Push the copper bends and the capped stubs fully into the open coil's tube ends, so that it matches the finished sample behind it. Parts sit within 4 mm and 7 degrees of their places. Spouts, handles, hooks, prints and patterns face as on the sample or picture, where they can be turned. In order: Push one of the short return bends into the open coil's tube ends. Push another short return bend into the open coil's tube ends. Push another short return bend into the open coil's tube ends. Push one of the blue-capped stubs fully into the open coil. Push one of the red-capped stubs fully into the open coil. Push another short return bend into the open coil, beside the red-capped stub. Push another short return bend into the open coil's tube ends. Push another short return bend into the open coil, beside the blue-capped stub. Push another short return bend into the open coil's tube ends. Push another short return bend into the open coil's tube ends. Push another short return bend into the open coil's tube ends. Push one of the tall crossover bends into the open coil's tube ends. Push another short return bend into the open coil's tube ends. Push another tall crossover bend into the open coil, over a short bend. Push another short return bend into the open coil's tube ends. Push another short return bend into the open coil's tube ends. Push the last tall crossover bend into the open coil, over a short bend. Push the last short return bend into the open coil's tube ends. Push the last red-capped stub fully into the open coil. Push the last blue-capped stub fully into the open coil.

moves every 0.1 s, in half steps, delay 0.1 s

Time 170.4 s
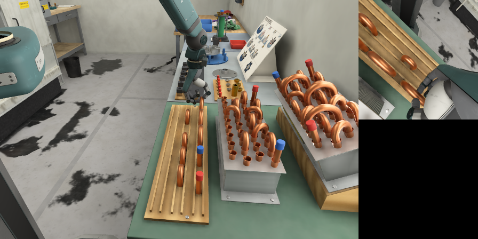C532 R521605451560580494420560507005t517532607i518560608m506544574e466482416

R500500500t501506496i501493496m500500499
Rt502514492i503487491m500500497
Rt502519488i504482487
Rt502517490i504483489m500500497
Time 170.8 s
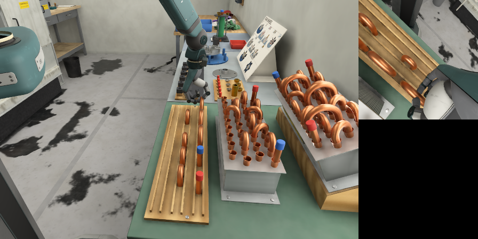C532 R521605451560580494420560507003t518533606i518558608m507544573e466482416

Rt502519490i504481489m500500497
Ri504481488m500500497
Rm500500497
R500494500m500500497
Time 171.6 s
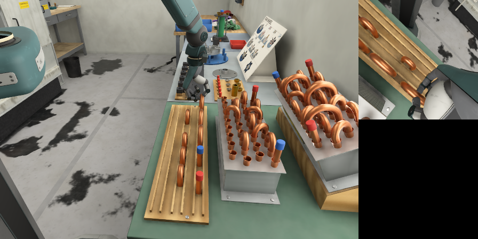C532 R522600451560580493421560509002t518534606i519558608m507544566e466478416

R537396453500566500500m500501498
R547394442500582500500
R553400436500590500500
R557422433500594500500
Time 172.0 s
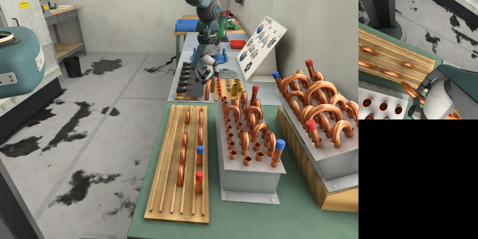C532 R529579440551580468433560543002t518534606i519558608m507545563e466465408

R557452431499594502500
R557492431500590500500
R554526434500584500500
R542546448500568500500
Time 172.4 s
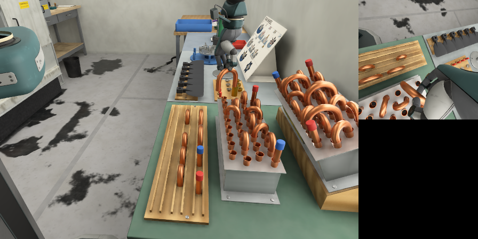C532 R540568424518580443476560576002t518534606i519558608m507545563e472466398

R528550464500546500500
R514536482501524498500
R505520493501508498500
hold
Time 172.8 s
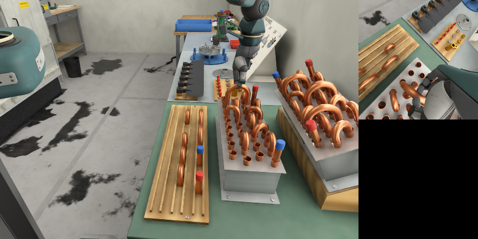C532 R546577416495580440506560580002t518534606i519558608m507545563e478476394

hold
R500500500500500500500
hold
hold
R497500501500502500500
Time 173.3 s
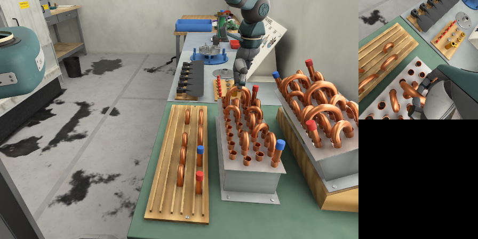C532 R546578416495580440507560580002t518534606i519558608m507545563e478477394

R497502501500506500500
R497506501500508500500
R498512499500508500500
R498514499
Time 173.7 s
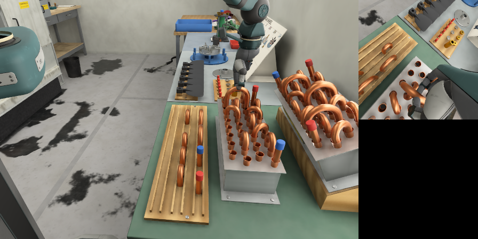C532 R546579416492580440510560579002t518534606i519558608m507545563e478477394

R500512500500502500500
R500508500
R498506499
hold
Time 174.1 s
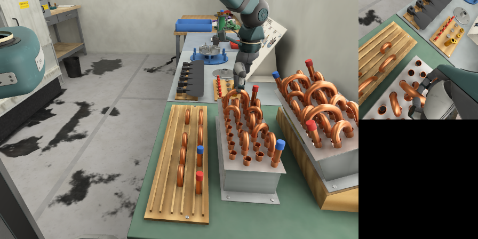C532 R546581416491580440512560579002t517534606i519557608m507545563e479479394

hold
R499506502
R499510502
R498516499
R498524499
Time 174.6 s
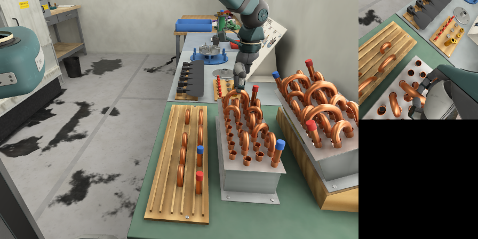C532 R546581416491580440512560579002t517534606i519557608m507545563e479479394

R500528500
R498530499
R498526499
R498526499
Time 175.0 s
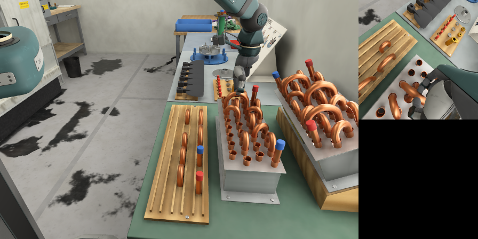C532 R546584416491580441512560579002t517534605i519556607m507545563e479482395

R498526499
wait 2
R498520499t501510496i501491495
R500514500t500500501i500499500
R500508500t500497501i500502500
R500502500t500496500i500503500
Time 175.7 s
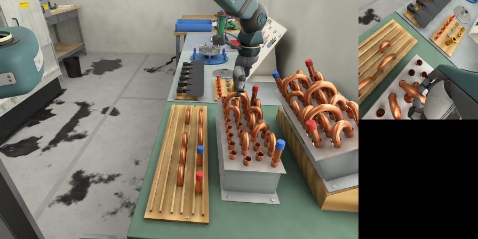C532 R546584416492580441512560579003t517533605i519557607m507545563e479482395

Rt500495501i500504500
R500498500i500503500
R500490506t500498500
R501480513t500501499i500503500m500499503
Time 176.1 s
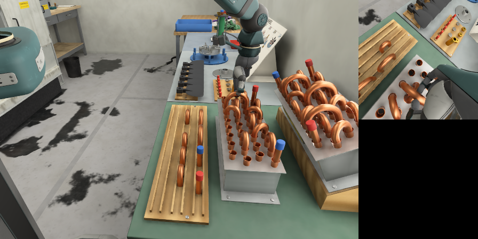C532 R546584416491580440512560579010t517528606i519561607m507545563e479481395

R504478517i499503501m500499507
R499480517500496500500t500501500m500498507
R485488515500484500500i499502501m500499507
R470494515500470500500t500498501i500503500m500500505
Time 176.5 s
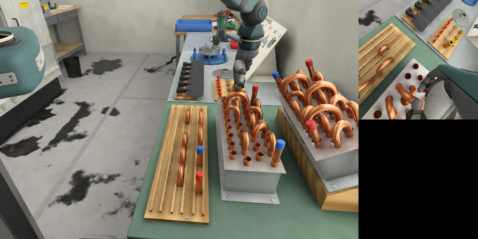C532 R546580419492580440511560579010t517529605i518564608m507543569e478480396

R447498523500448500500i500503500
R425504529500426500500
R411514532500414500500
R407528530500408500500
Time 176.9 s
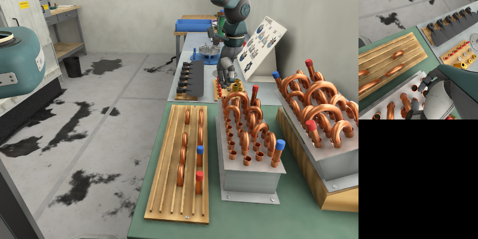C532 R536579424515580442480560577014t517527606i518567608m507543573e473469400

R409552531499406502500
R410574529499406502500
R415586527500410500500
R423582524500418500500
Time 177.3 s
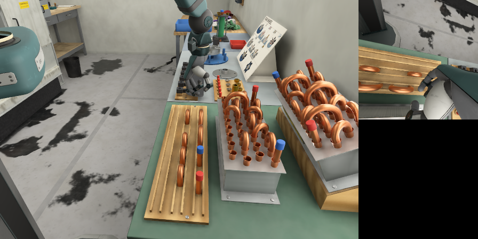C532 R517590432549580466435560546014t517527606i518567608m507543574e465463407

R440564518499438502500
R462544512500458500500
R482522506500478500500
R493508501
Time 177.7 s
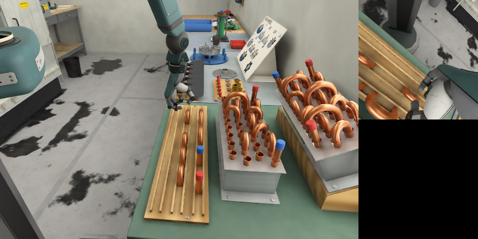C532 R504604437560580493421560510014t517527606i518567608m507543574e463468414

hold
R500500500500500500500
hold
hold
R504504500
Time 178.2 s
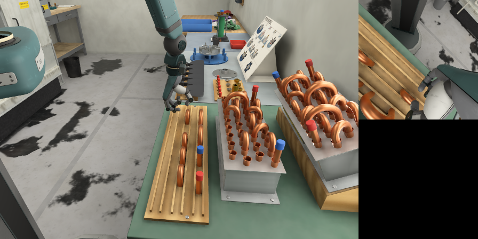C532 R503605437560580494420560507014t517527606i518567608m507543574e463469414

R509510499
R515518500
R520524500t500505500i500495500
R516522498
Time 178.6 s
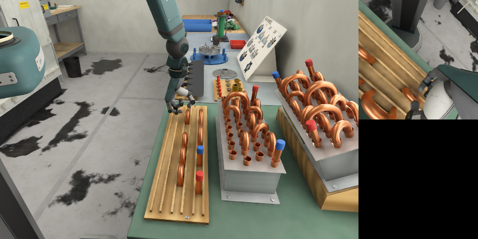C532 R506608437560580494420560507014t517527606i518567608m507543574e464471414

R510514498i500495500
R504506500i501495500
Rt500501500i501495500
R500500500t500502500i501495500
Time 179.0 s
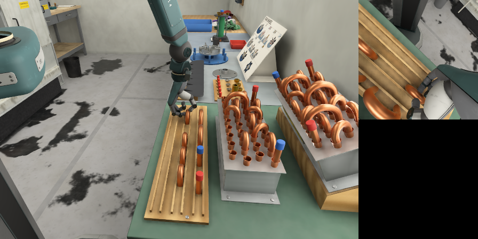C532 R507611437560580494420560507006t517532606i518561608m507543574e465475414

Rt500498500i500499500
Rt501506496i501494496m500500499
Rt502514492i503487491m500500497
Rt502520489i503483488
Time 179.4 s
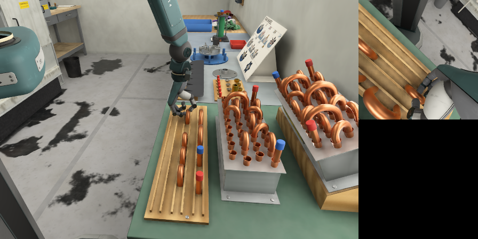C532 R507611437560580494420560507004t518532606i519558607m507543573e465475414

Rt502517491i504484490m500500497
Rt502518490i504482489m500500497
Rm500500497
R500498500m500500497
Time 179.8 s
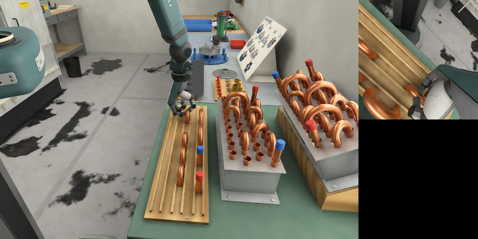C532 R508611437560580494420560507001t518534605i518558607m507544569e466475414

R500492500m500500497
R500482500
R505456498500504500500m500500497
R517430496500512500500
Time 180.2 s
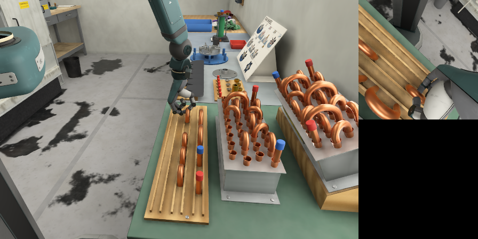C532 R508608437560580494420560507001t518535605i518558607m507544566e465473414

R538410492500532500500
R566404489500554500500m500501498
R591418484500574500500
R608440481500586500500
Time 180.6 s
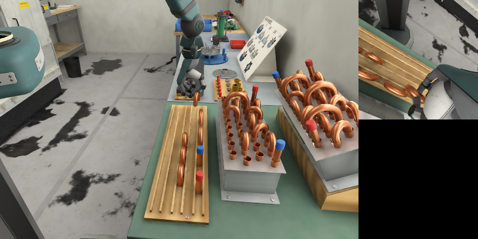C532 R518589435556580477427560531002t518535605i518558607m507544563e464463408

R609468479500586500500
R600490479500578500500
R572502483500558500500
R546506489501536498500
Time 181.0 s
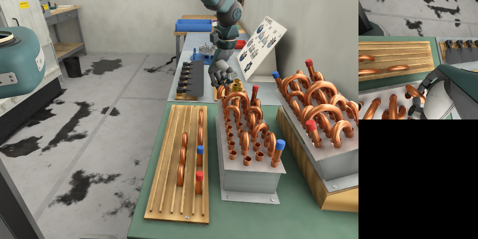C532 R540583429531580449457560568002t518535605i518558607m507545563e472473403

R521506496501518498500
R506504500
hold
hold
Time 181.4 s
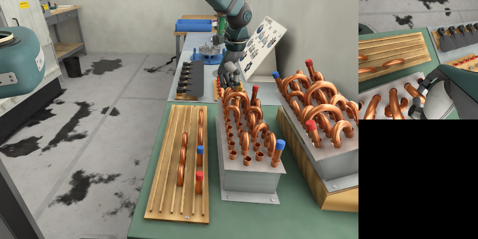C532 R544584428525580445466560572002t518535605i518558607m507545563e476480402

R500500500
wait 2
R500502500500502500500
R500504500
R500508500500502500500
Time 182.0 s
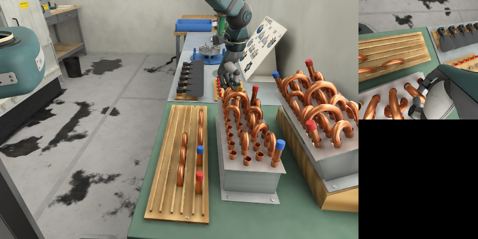C532 R544584428525580445467560573002t518535605i518558607m507545563e476480402

R500512500500504500500
R501512498
R501512498
R500510500
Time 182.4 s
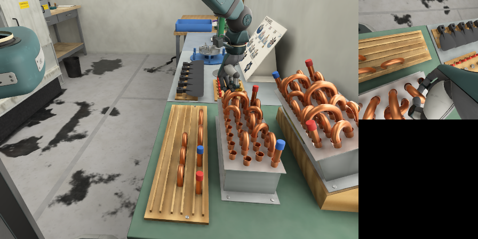C532 R544587428524580445468560573002t518535605i518558607m507545563e476482402

hold
R498504499
hold
hold
R500506500
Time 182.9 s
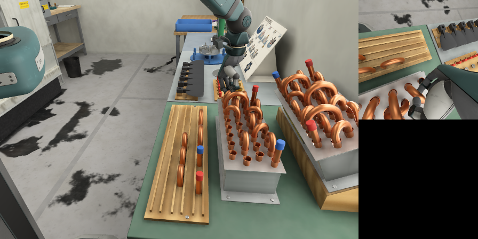C532 R544587428524580445468560573002t518535605i518558607m507545563e476483402

R499508502
R497516501
R498522499
R498526499
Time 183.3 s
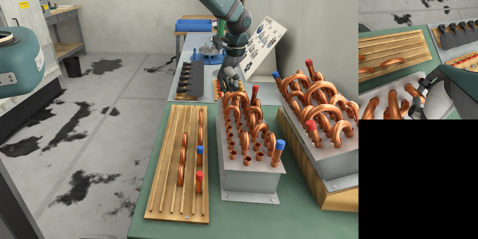C532 R543588428524580445468560573002t518535605i518557607m507545563e476484402

R498528499
R498526499
R498528499
hold
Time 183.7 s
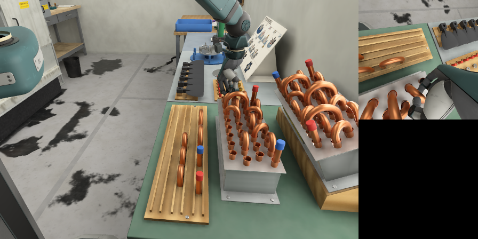C532 R544590428524580445469560573002t518534604i519557606m507545563e477485402

R498526499
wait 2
R498520499t501509496i502491496
R498514499t499500500i500499500
R501508498t500498500i500502500
R499504497t499496500i499503500
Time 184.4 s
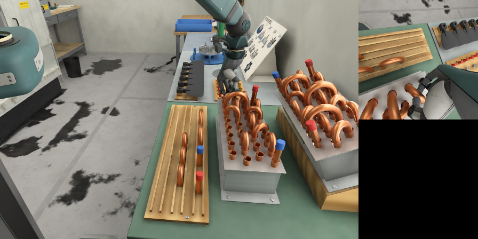C532 R544590428524580445468560573002t518534605i519557607m507545563e477485402

R500502500t500494502i499507500m500499503
R499498502t499493503i498508501m500499506
R497490507t499494502i499505501
R495482513t500500501m500500506
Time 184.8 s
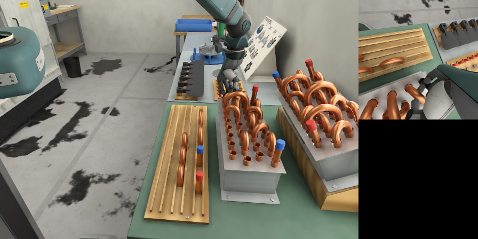C532 R544590428524580445468560573011t518528606i518564607m507544565e476485402

R492478514m499500506
R490478513500496500500t500503499
R481486505500484500500t500501499m500500503
R469494496500470500500t500500499i500501500
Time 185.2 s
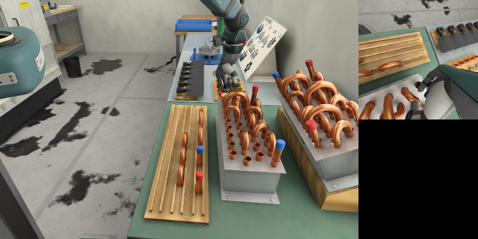C532 R542586431525580445467560573013t518527607i517566607m506543573e475481403

R448500489500448500500t500499500m500500501
R429508483500426500500
R418524478500414500500
R418540478499412502500
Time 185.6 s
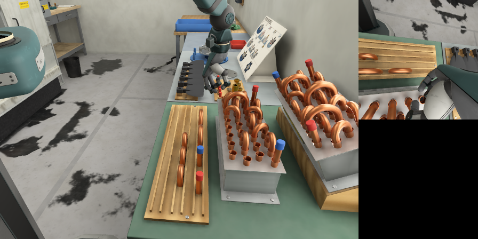C532 R532586430544580459442560555013t517527606i517567608m506543574e470469404

R428552480499422502500
R444556483499438502500
R466542488500460500500
R483522495500480500500
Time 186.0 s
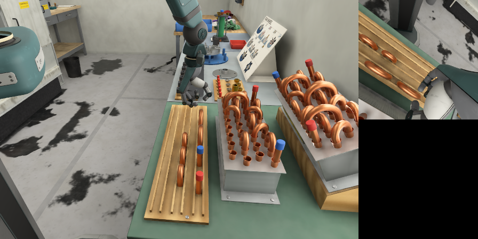C532 R517596426559580489421560514013t517527606i517567608m506543574e467464405

R492510499
R498504499
hold
hold
